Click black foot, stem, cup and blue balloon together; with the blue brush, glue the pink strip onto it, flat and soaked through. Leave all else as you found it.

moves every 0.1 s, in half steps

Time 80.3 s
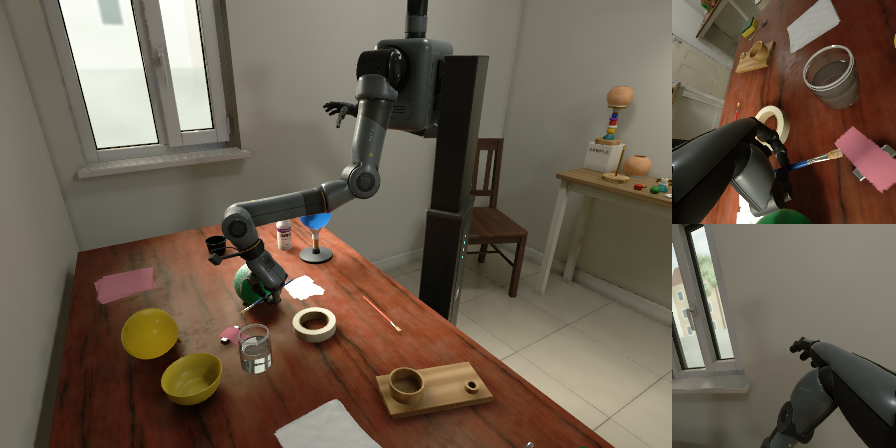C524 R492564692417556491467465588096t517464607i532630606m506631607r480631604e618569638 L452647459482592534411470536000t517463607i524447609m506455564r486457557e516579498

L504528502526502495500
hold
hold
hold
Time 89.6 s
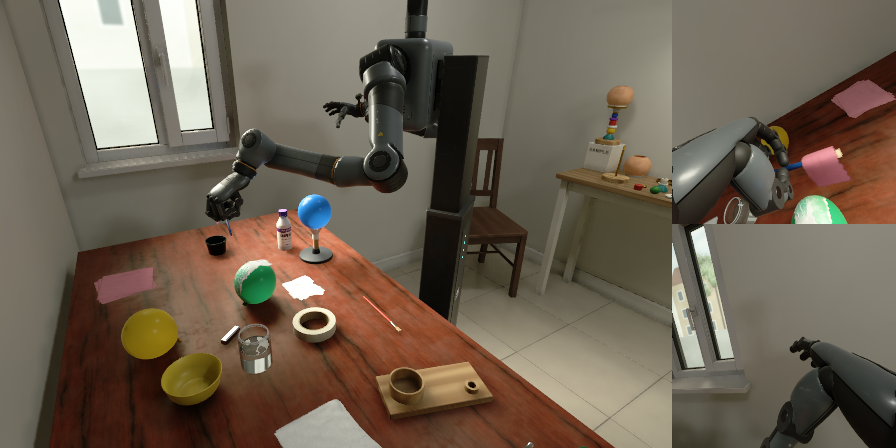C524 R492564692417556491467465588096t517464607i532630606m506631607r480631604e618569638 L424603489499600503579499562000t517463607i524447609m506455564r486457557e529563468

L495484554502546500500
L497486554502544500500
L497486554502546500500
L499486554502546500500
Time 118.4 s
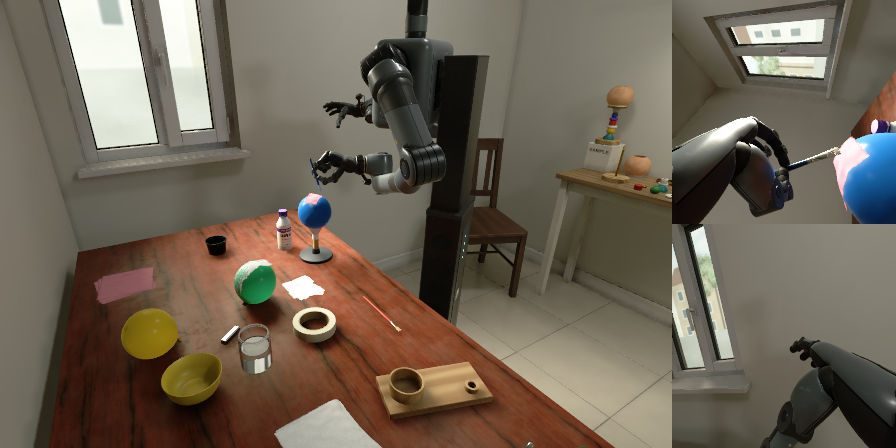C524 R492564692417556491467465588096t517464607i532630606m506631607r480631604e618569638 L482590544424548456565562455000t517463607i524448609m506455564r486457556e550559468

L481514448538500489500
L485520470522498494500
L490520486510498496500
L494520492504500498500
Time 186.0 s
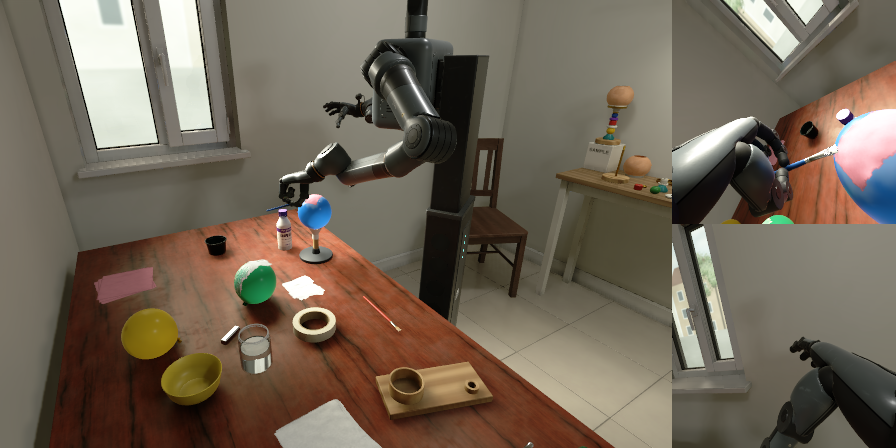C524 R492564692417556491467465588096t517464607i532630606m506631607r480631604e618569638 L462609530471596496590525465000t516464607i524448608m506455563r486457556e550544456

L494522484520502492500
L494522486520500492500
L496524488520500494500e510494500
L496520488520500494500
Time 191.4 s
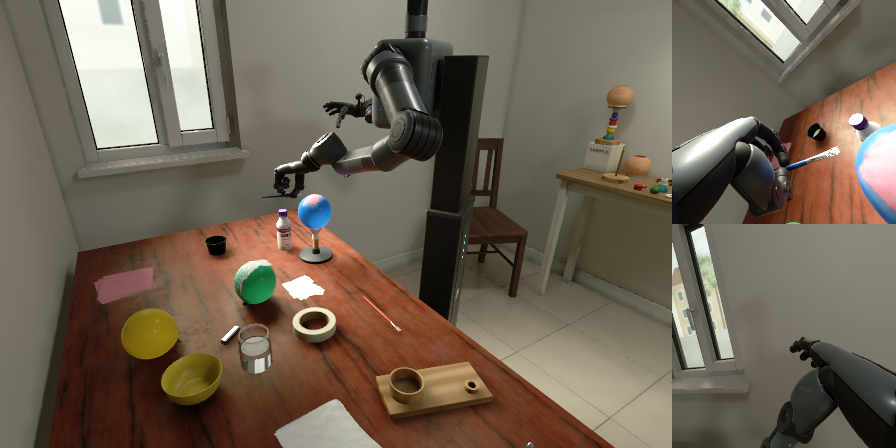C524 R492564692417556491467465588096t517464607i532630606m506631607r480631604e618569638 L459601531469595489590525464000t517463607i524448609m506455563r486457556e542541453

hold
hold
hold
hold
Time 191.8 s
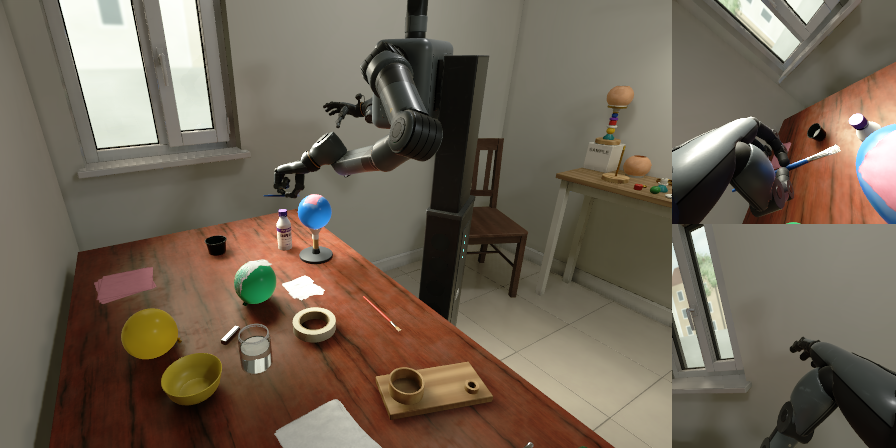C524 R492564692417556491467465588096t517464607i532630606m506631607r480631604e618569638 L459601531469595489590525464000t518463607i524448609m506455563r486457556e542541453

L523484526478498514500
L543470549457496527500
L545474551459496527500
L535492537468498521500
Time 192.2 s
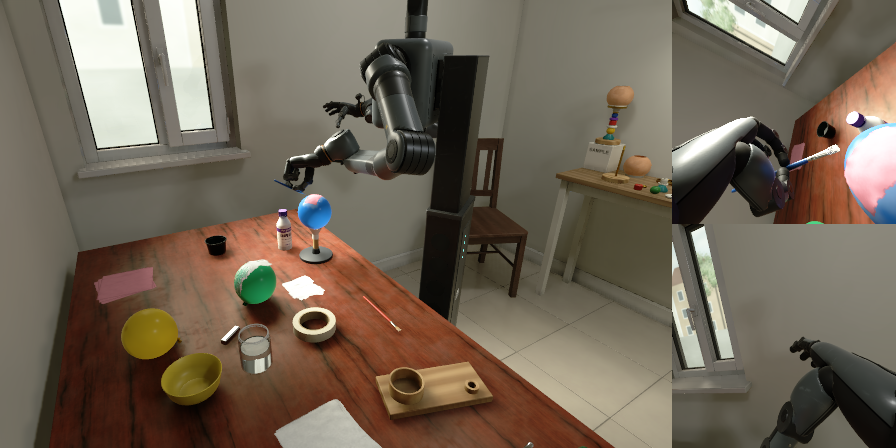C524 R492564692417556491467465588096t517464607i532630606m506631607r480631604e618569638 L465596538457584468587529460000t518463607i524448609m506455563r486457556e541553460

L520506518482500512500
L508514502492500502500
L500510506488500496500
L496504520480498494500
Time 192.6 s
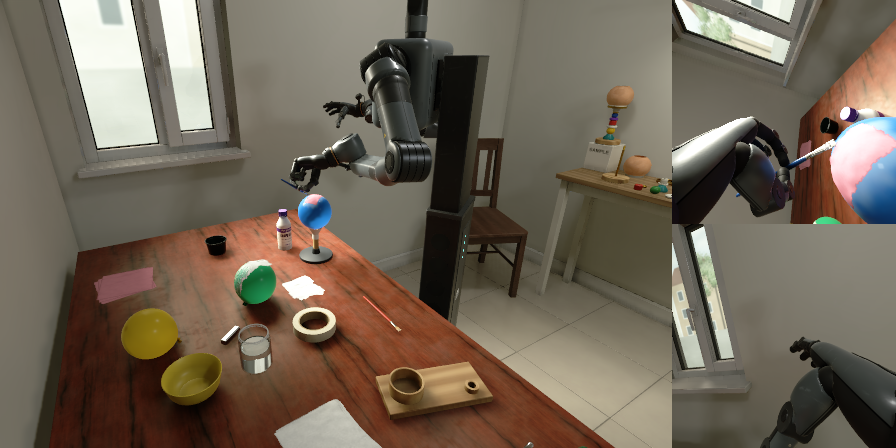C524 R492564692417556491467465588096t517464607i532630606m506631607r480631604e618569638 L467598540453578458586528456000t518464607i524448609m506455563r486457556e540559465

L497498530476498497500
L501496532474498499500
L505496530474498503500t500495498
L507496526474498505500e479536546
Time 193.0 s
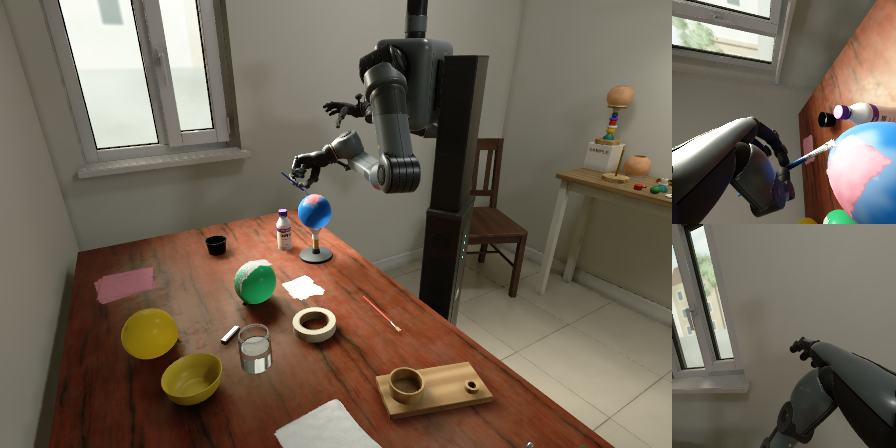C524 R492564693417556491467465588096t517464607i532630606m506631607r480631604e618569638 L467597546455569443587519454000t518464607i524448609m506455563r486457556e538569476

L507498526476498507500
L507500528476498507500
L507502528474498507500
L509502528474500507500
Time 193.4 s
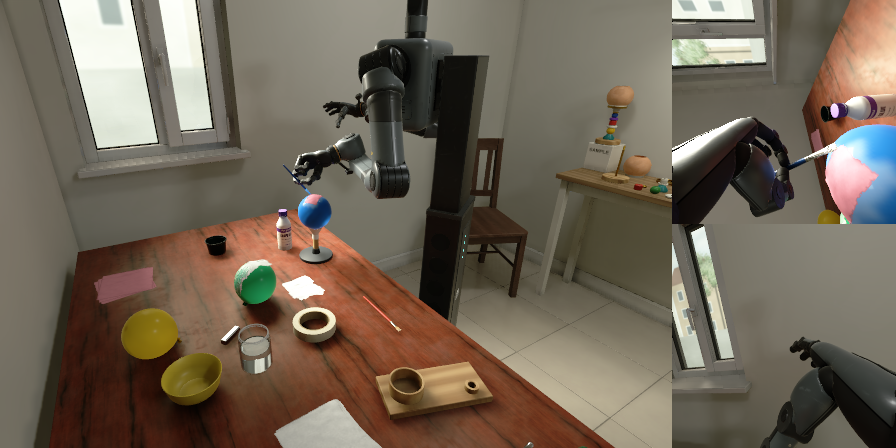C524 R492564692417556492467465588096t517464607i532630606m506631607r480631604e618569638 L469596551452554431586514452000t517463607i524448609m506455563r486457556e534575487

L509504528476500507500
L507504526478498506500e503518544
L501498526486498504500e517514542
L494488520498500500500e515508528
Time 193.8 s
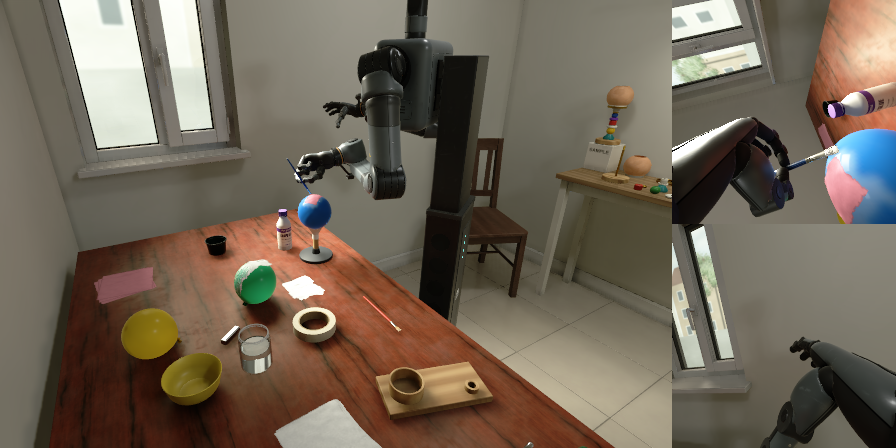C524 R492564692417556491467465588096t517464607i532630606m506631607r480631604e618569638 L470596557451541423586510450000t517463607i524448609m506455563r486457556e534579496

L486482496518502494500
L479480468536502487500
L475478455544502485500
L477480454540502487500
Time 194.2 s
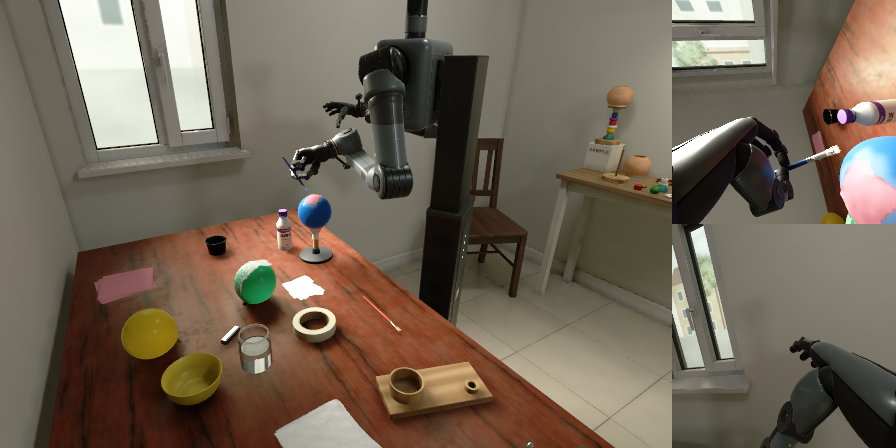C524 R492564692417556491467465588096t517464607i532630606m506631607r480631604e618569638 L466592553454560435587514452000t517463607i524448609m506455563r486457556e538576489

L487486472526502493500
hold
hold
hold
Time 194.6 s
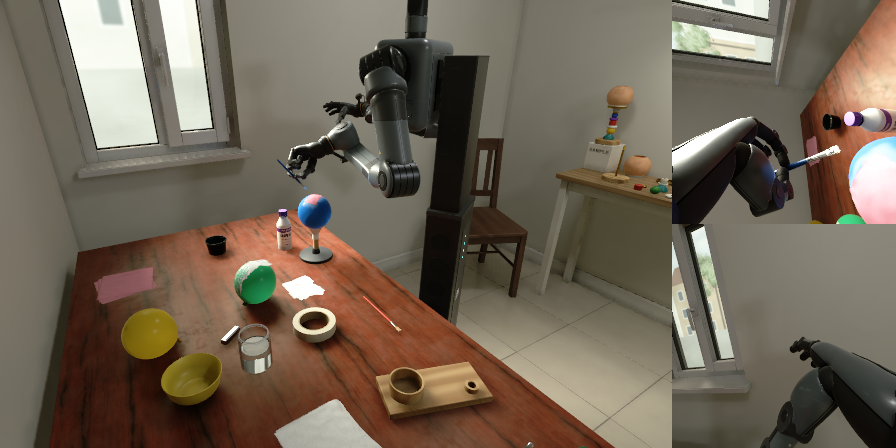C524 R492564692417556491467465588096t517464607i532630606m506631607r480631604e618569638 L465591550456569443587517453000t517463607i524448609m506455563r486457556e539574484

hold
hold
hold
hold
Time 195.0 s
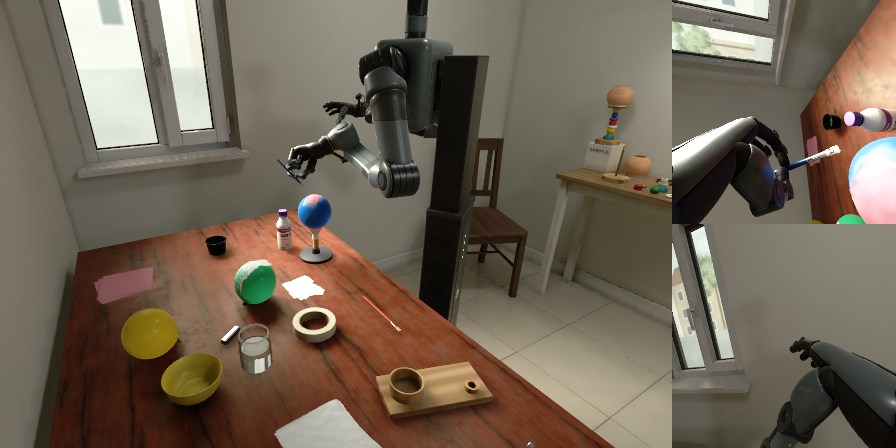C524 R492564692417556491467465588096t517464607i532630606m506631607r480631604e618569638 L464591550455569442587517453000t517463607i524448609m506455563r486457556e539574484

hold
hold
hold
hold
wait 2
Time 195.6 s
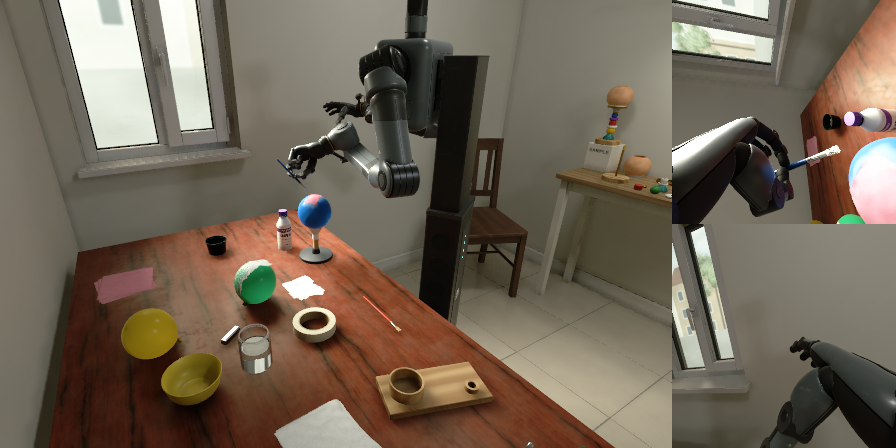C524 R492564692417556491467465588096t517464607i532630606m506631607r480631604e618569638 L464591550455568442587517453000t517463607i524448609m506455563r486457556e539574484

hold
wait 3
Lt501497499i500505497
hold
hold
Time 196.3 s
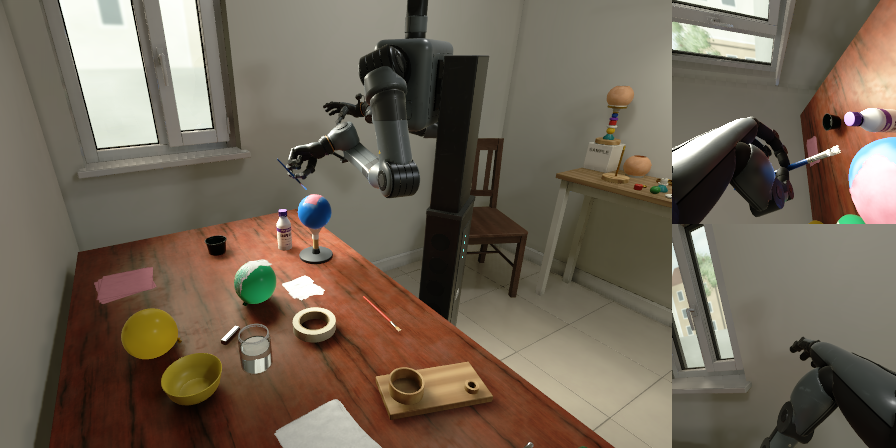C524 R492564692417556491467465588096t517464607i532630606m506631607r480631604e618569638 L464591550455568442587517453000t517463607i524448609m506455563r486457556e539574484

hold
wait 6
B500500498
B500500489
B500500473
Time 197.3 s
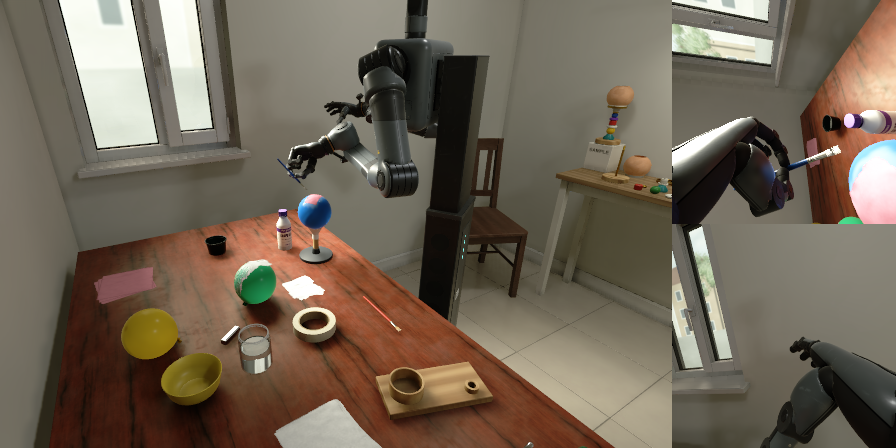C524 R494564694417556493469465588096t517464607i532630606m506631607r480631604e619569638 L464591552454569443586517452000t517463607i524448609m506455563r486457556e539574485

R502500502 L500500502 B500500456
B500500444
R504500502 B500500436
R504500500 B500500432
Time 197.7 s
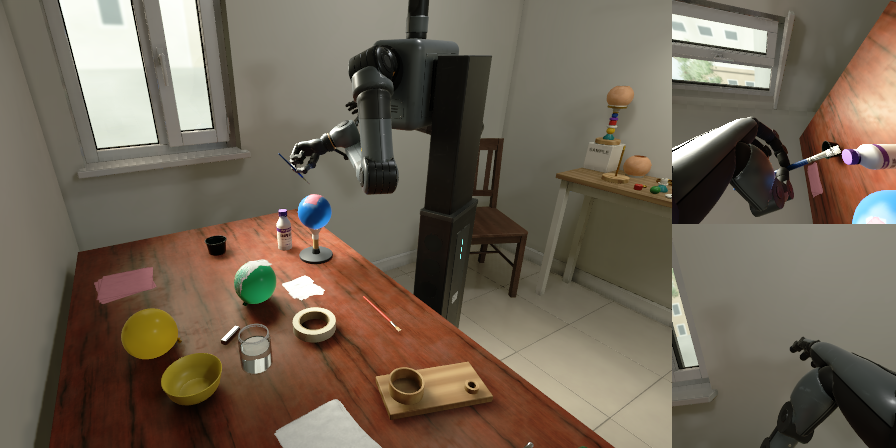C524 R520564705417556507485465593096t517464607i532630606m506631607r480631604e631569629 L465591571445568452576517437000t517463607i524448609m506455563r486457556e527574491

L500500500 B500500431
B500500434
B500500442
B500500454
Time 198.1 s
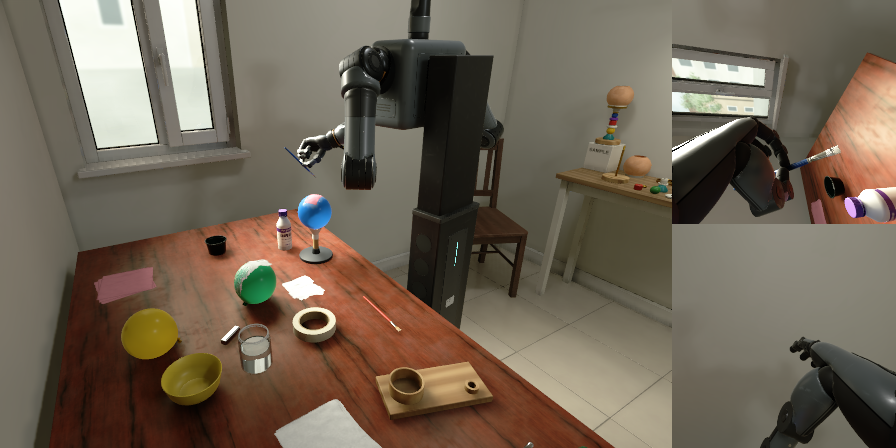C524 R548564712420556523503465594096t517464607i532630606m506631607r480631604e644569615 L469591590437568463563517424000t517463607i524448609m506455563r486457556e515574501

R498500500 B500500468
L498500498 B500500484
R494500500 L498500496
hold
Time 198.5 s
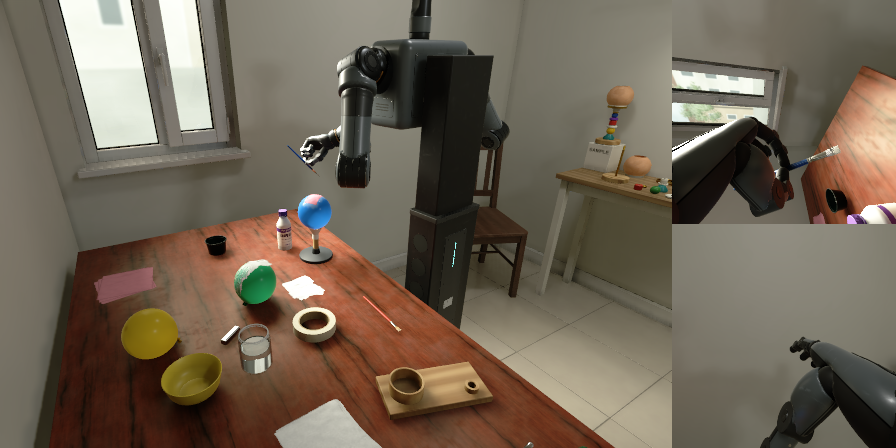C524 R555564713421556527507465593096t517464607i532630606m506631607r480631604e647569611 L471591595435568466559517421000t517463607i524448609m506455563r486457556e511574504

hold
hold
R502500500
hold
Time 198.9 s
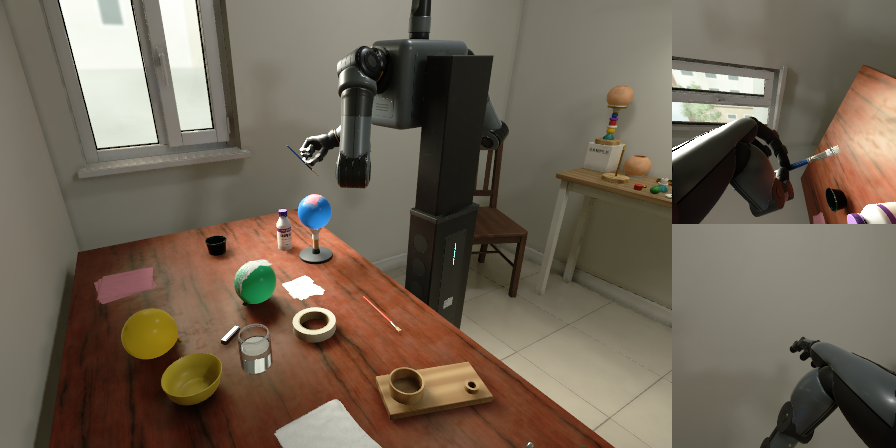C524 R554564713421556526507465594096t517464607i532630606m506631607r480631604e647569611 L470591594436568466560517422000t517463607i524448609m506455563r486457556e511574504

hold
hold
hold
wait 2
L482512504504498496500
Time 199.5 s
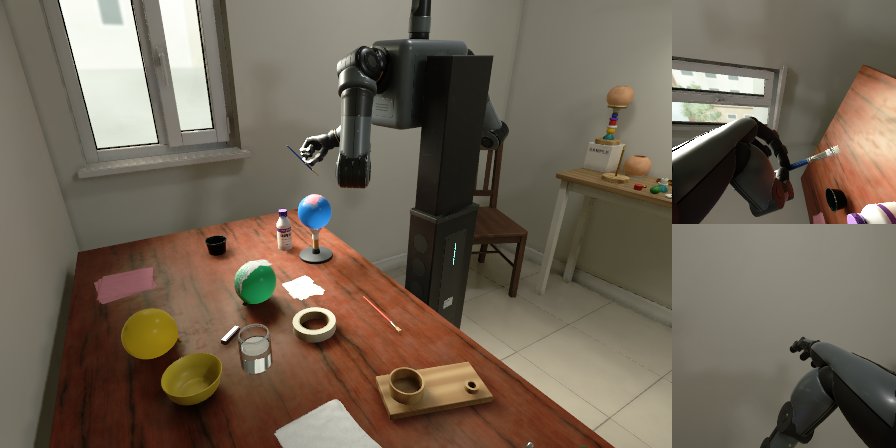C524 R554564713421556526507465594096t517464607i532630606m506631607r480631604e647569611 L470591594436568466560517422000t517463607i524448609m506455563r486457556e511574504

L460528511508496490500
L436544517510496484500
L420554522514496480500
L414560522516494478500
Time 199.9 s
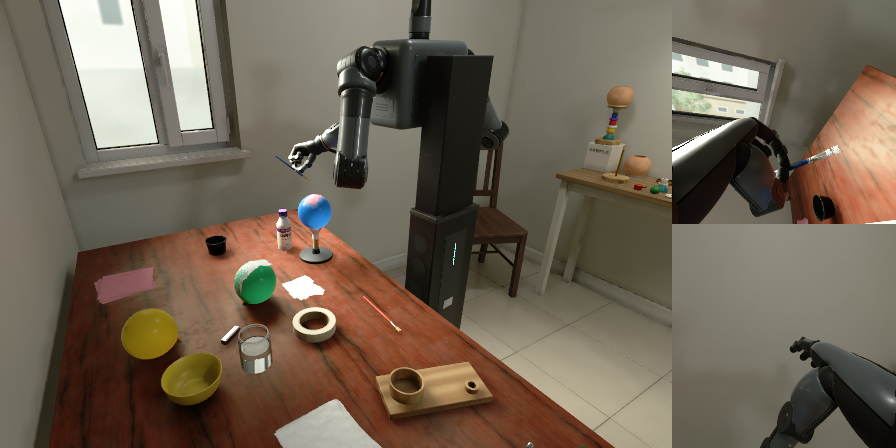C524 R554564713421556526507465594096t517464607i532630606m506631607r480631604e647569611 L458600598445577469564516425000t517463607i524448609m506455563r486457556e509575506

L414560522516494478500
L414560522516494480500
L412560522516494480500
L412562524518494478500e459504531
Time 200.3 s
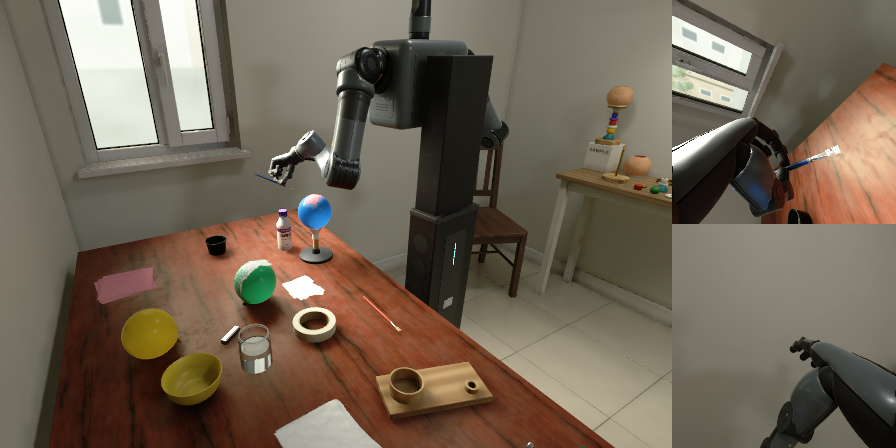C524 R555564713421556526507465594096t517464607i532630606m506631607r480631604e647569611 L440614603460588476570513430000t517463607i524448609m506455563r486457556e503577512

L412562524518494478500
L412560522516494478500
L414560522516494480500
L412562522516494480500t500497499
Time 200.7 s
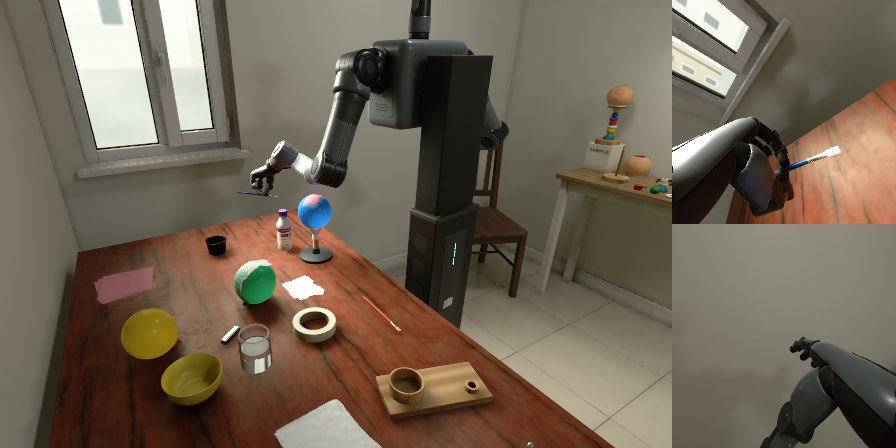C524 R554564713421556526507465594096t517464607i532630606m506631607r480631604e647569611 L421628608476596485575508434000t517463607i524448609m506455563r486457556e493577521

L414562522516494478500
L414560522516494478500
L414562524516494480500
L416566522516494482500
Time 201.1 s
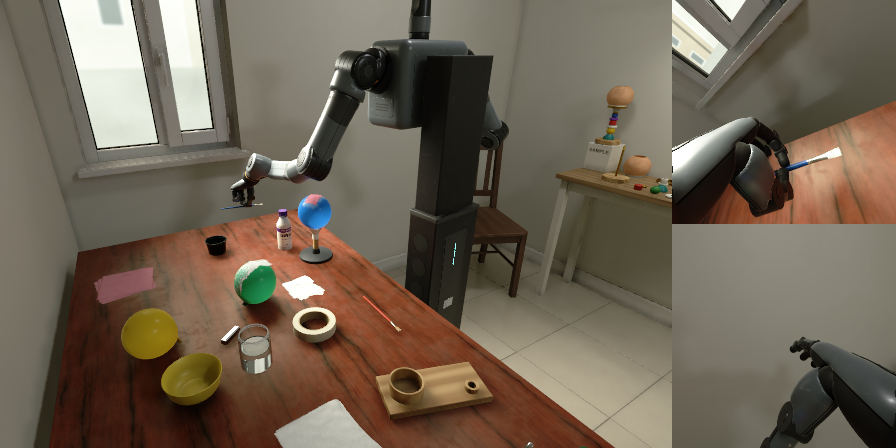C524 R554564713421556526507465594096t517464607i532630606m506631607r480631604e647569611 L403642614494600495579502439000t517463607i524448609m506455563r486457556e481575534

L426566518514494482500
L454570511510496490500
L480570504504498496500
L496560500
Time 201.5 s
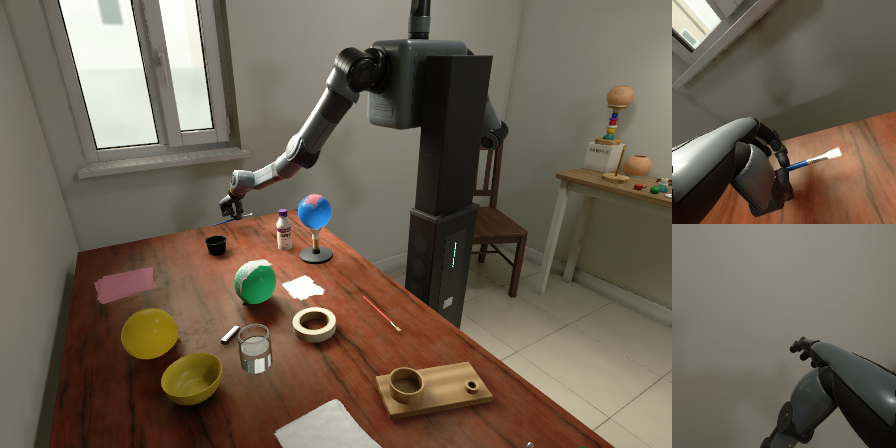C524 R554564713421556526507465594096t517464607i532630606m506631607r480631604e647569611 L393657617503600502581498441000t517463607i524448609m506455563r486457556e473569551

L500540500
L502530500500500502500
L502522500
L500512498
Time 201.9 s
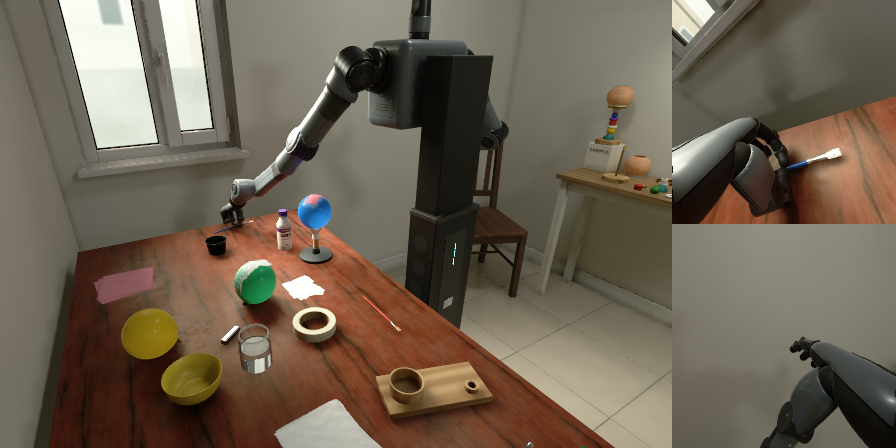C524 R554564713421556526507465594096t517464607i532630606m506631607r480631604e647569611 L393665617503600502581499441000t517463607i524448609m506455563r486457556e472566561

hold
hold
hold
Lt500498499i500502498
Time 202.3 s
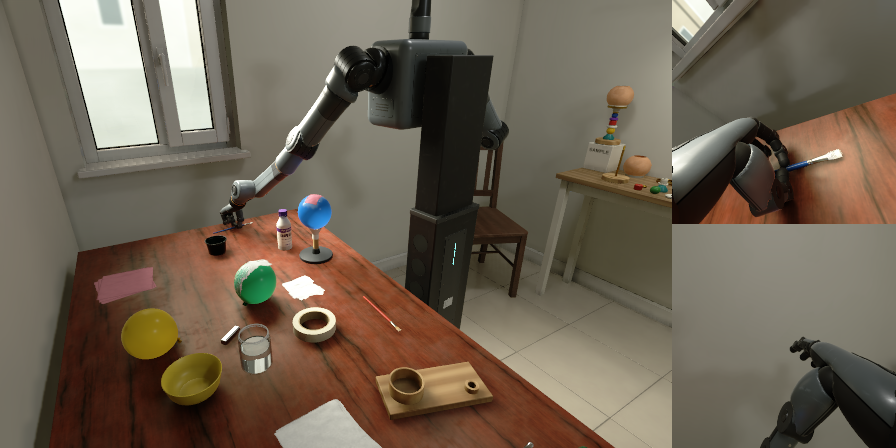C524 R554564713421556526507465594096t517464607i532630606m506631607r480631604e647569611 L393665617503600502581499441000t517464607i524448609m506455563r486457556e472566562

Lt501500500i500501500
Lt500501500i500499500
Lt500502500i500498500
L500500500t500503500i500497500
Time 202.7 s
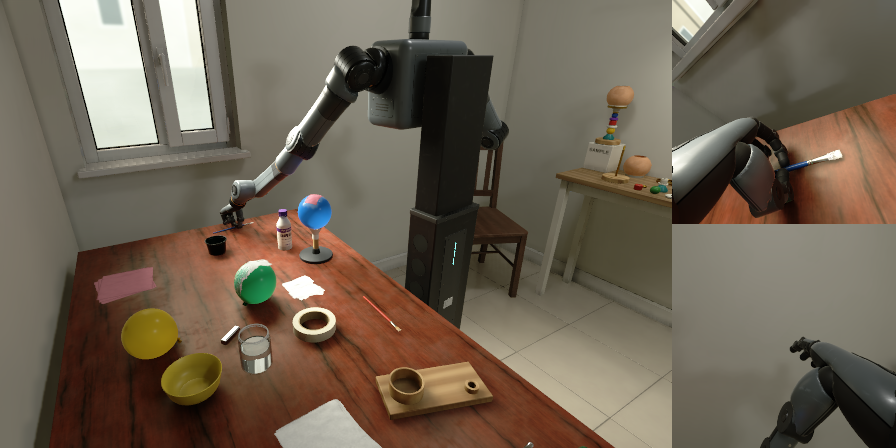C524 R554564713421556526507465594096t517464607i532630606m506631607r480631604e647569611 L393665617503600502581499441000t517465607i524447609m506455563r486457556e472566561

Lt500504500i500495500m500500501r500501501
Lt500509501i501489500m500501505r500501505
Lt500506500m500502507r500503506
Lm500501507r500502507
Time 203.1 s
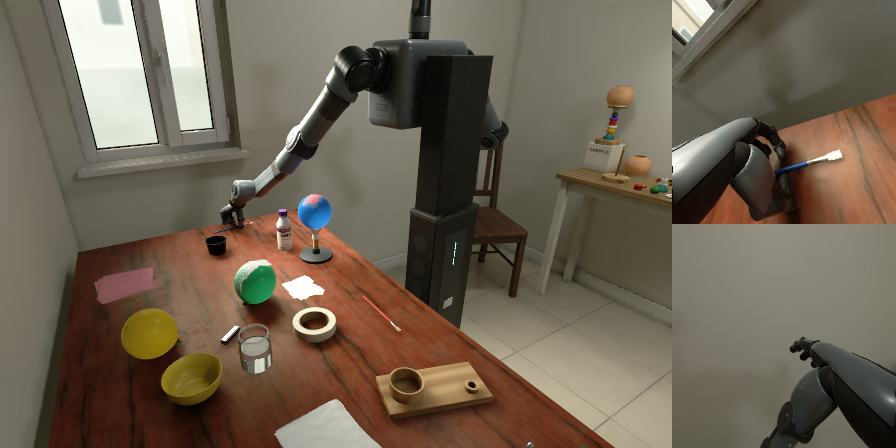C524 R554564713421556526507465594096t517464607i532630606m506631607r480631604e647569611 L393665617503600502581499441009t517472608i525437609m506457569r487459561e472566562

Lm500500506r500501505
Lm500499504r500500504
Lm500499503
Lr500500502
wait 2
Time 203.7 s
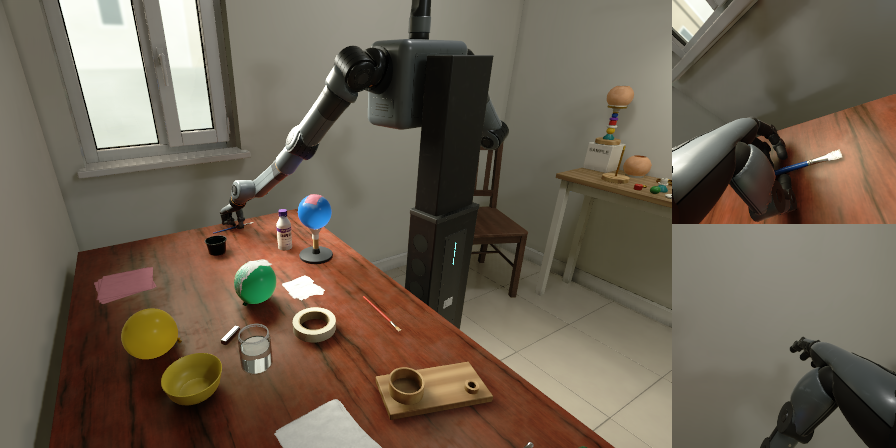C524 R554564713421556526507465594096t517464607i532630606m506631607r480631604e647569611 L393665617503600502581499441010t517472608i526435609m506456575r487460567e472566562

hold
L500494500
L500482500
L500462500
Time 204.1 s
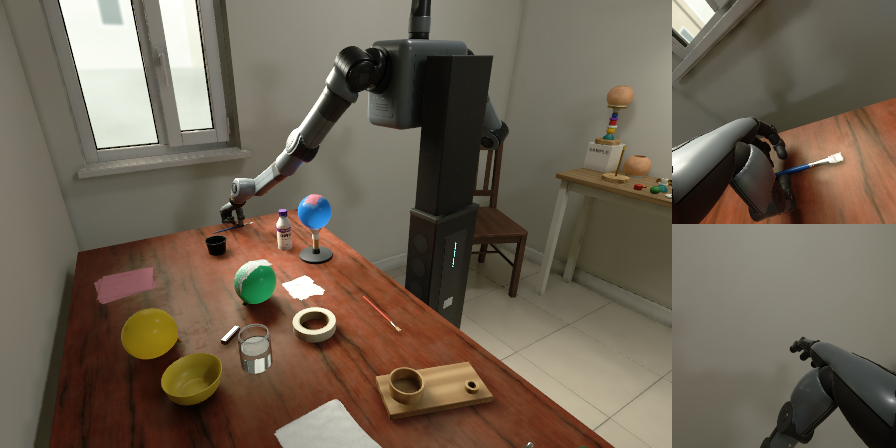C524 R554564713421556526507465594096t517464607i532630606m506631607r480631604e647569611 L393662617503600502581499441010t517472608i526435609m506456575r487460567e472567558

L498440498
L500444498
L500472500
L500494502
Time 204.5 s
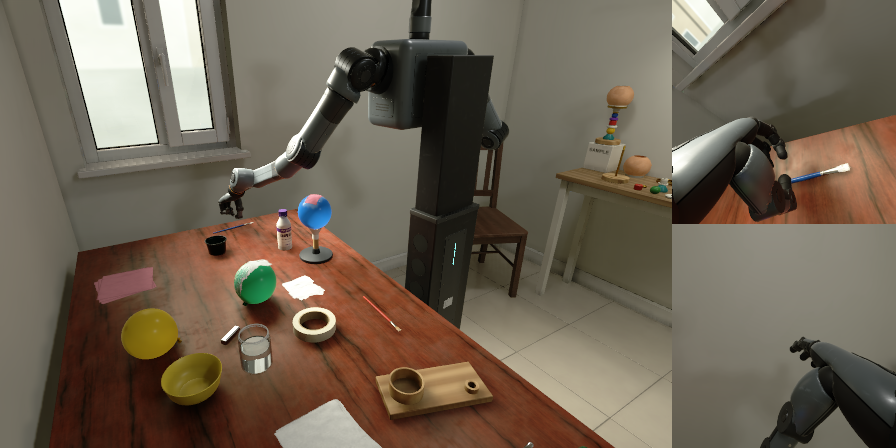C524 R555564712421556526507465593096t517464607i532630606m506631607r480631604e647569611 L393653617503600502581499441010t517472608i526435609m506456575r487460567e474570548

hold
hold
hold
L502480500502500504500t501505500i501494500
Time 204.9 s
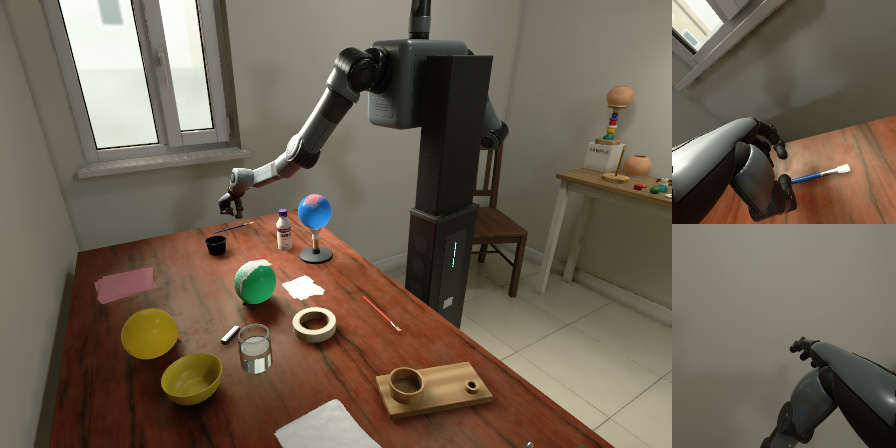C524 R554564713421556526507465594096t517464607i532630606m506631607r480631604e647569611 L393653617502600502581499441010t517472608i526435609m506456575r487460567e473570548

L502456500506500510500t500511500i501489500
L502432498510500514500t500515505i501484505
L502414496510500518500t500517511i501483512
L502406498512500520500t500517515i501483515e519508442
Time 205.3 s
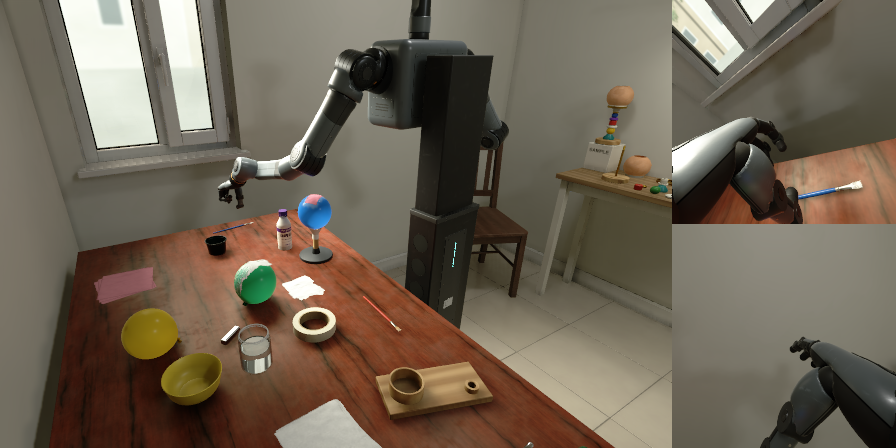C524 R554564713421556526507465594096t517464607i532630606m506631607r480631604e647569611 L393637617490599509580513442037t517490615i527416618m506456575r487460567e478573537

L502410498512500518500t500519511i501483510
L502428498510500514500t500516505i501487504
L502448500506500510500t500513500i501488500
L500474502504500506500t501508498i501492499
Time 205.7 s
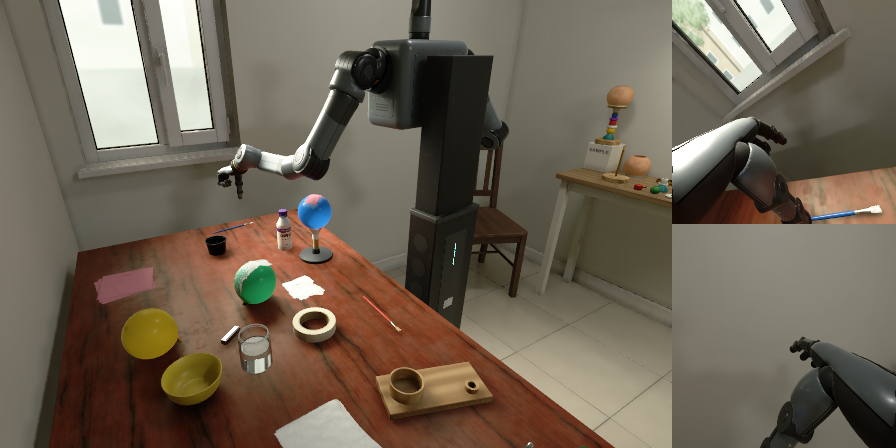C524 R554564713421556526507465594096t517464607i532630606m506631607r480631604e647569611 L393622617481597516578525443066t517509623i529398624m506456575r487460567e481574529

Lt500505499
L500498500
hold
L500500500
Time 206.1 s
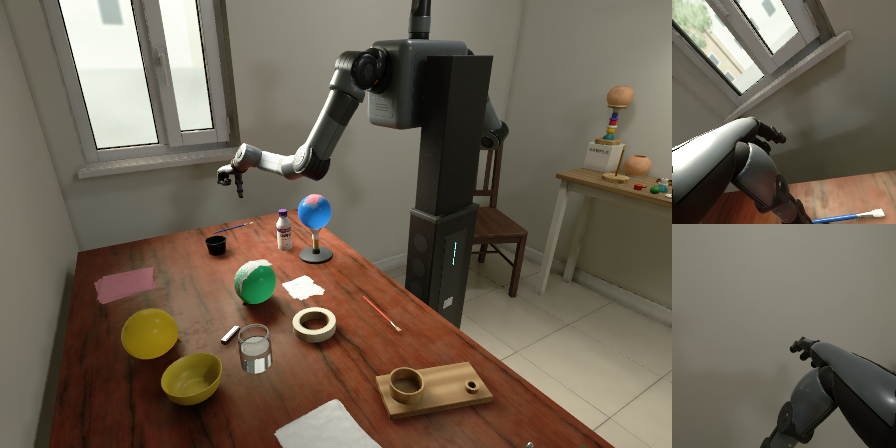C524 R554564713421556526507465594096t517464607i532630606m506631607r480631604e647569611 L393622617481597516578525443070t517513622i529396624m506456575r487460567e481574529

hold
hold
hold
hold
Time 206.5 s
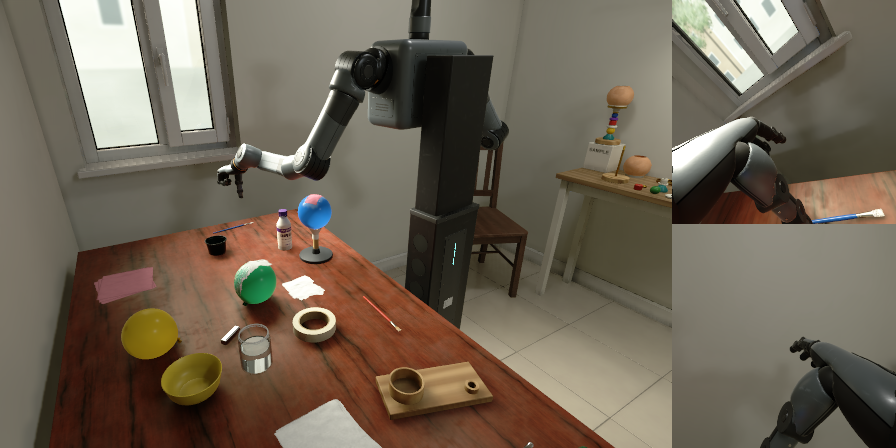C524 R554564713421556526507465594096t517464607i532630606m506631607r480631604e647569611 L393622617481597516578525443070t517513622i529396624m506456575r487460567e481574529

hold
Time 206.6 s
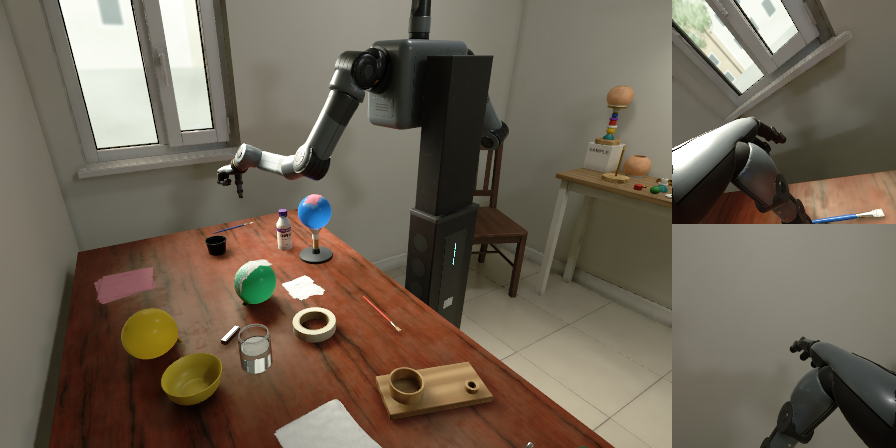C524 R554564713421556526507465594096t517464607i532630606m506631607r480631604e647569611 L393622617481597516578525443070t517513622i529396624m506456575r487460567e481574529

hold
hold
hold
hold
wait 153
done
